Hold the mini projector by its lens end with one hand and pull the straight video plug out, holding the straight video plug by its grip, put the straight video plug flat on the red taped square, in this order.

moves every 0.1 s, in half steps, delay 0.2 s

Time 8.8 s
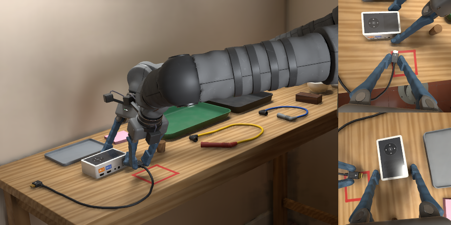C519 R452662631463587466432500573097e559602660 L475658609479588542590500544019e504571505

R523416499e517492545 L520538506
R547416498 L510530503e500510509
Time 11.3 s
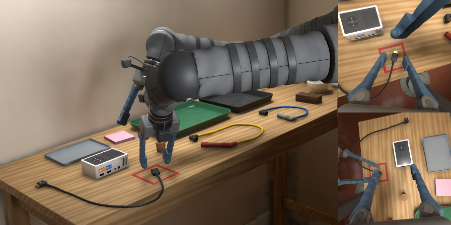C519 R467639630463587466432500573097e569601677 L483653609485589543594500533050e504565502

L521440443
L517452452
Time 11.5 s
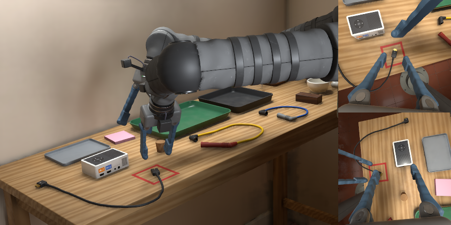C519 R467639630463587466432500573097e569601677 L484646605485589543594500533050e505561496

L513468466
hold
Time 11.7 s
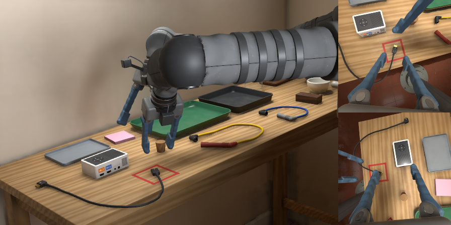C519 R467639630463587466432500573097e569601677 L486641600485589543594500533050e507558491

L502494492
hold
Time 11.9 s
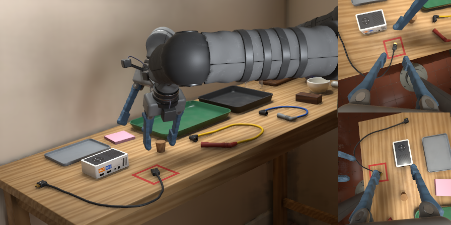C519 R467639630463587466432500573097e569601677 L487638597485589543594500533050e507557489

hold
hold
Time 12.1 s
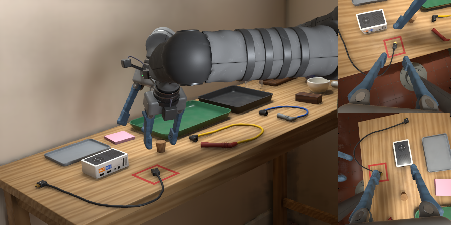C519 R467639630463587466432500573097e569601677 L487638596485589543594500533050e508557489

hold
hold
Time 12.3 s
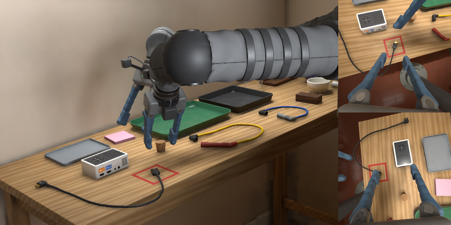C519 R467639630463587466432500573097e569601677 L487638596485589543594500533050e508557489

hold
hold
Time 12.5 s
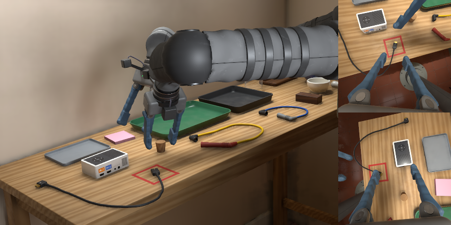C519 R467639630463587466432500573097e569601677 L487638596485589543594500533050e508557489

hold
hold
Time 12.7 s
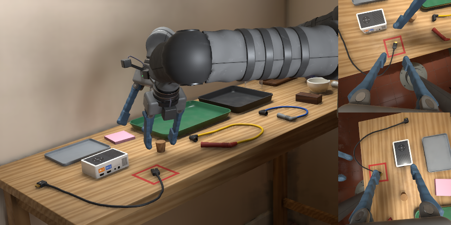C519 R467639630463587466432500573097e569601677 L487638596485589543594500533050e508557489

hold
hold
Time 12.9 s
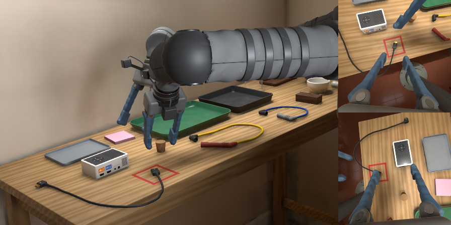C519 R467639630463587466432500573097e569601677 L487638596485589543594500533050e508557489

done
